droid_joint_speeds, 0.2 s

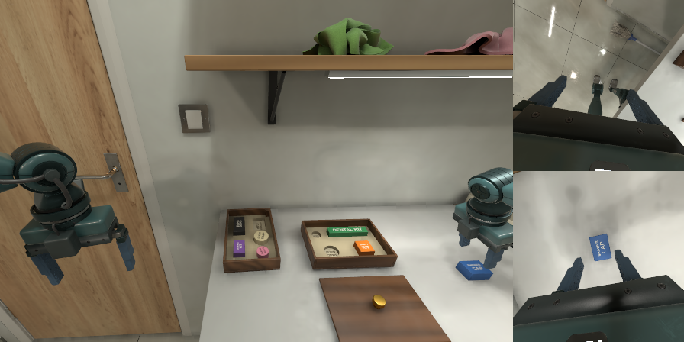R joints 110 87 -120 82 74 -81 99, 367 -648 76, -4 -30 -95, -98 20 -2, 58. L joints 122 40 -125 103 -68 74 -128, 457 202 162, -1 0 -100, 0 -100 0, 110. Torso joints 401. Base. Camera 118 -22 508, 86 -21 -46, -24 -97 0

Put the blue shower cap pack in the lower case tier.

[-0.31, -0.02, -0.13, -0.14, 0.10, 0.49, -0.04, 0.48, 0.00, 0.00, 0.00, 0.00, 0.00, 0.00, 0.00, 0.00, 0.000, 0.000, 0.000, 0.00]
